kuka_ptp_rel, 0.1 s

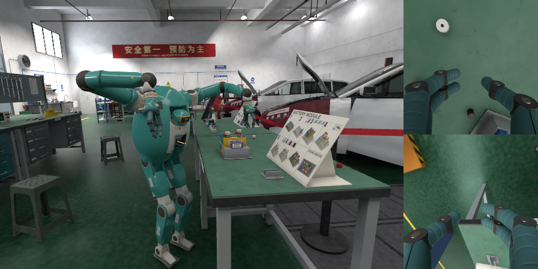R joints 72 112 -54 122 94 -77 -87, 395 -449 206, 28 -16 -95, -46 84 -28, 31, tips 0 -25 146, 12 24 147, -12 24 147. L joints 84 98 -77 108 -83 72 8, 441 421 121, 15 0 -99, 91 -38 13, 32, tips 0 25 145, 12 -24 147, -12 -24 147. Torso joints 471. Base. Camera 1101 -1073 378, -58 79 -19, 81 59 -3

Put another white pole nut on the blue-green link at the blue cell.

R: GRIP(31.3)
L: PTP_REL {A1 -1.34, A2 -0.27, A3 -0.61, A4 -4.19, A5 1.63, A6 0.49, A7 3.94}
L: GRIP(31.6)
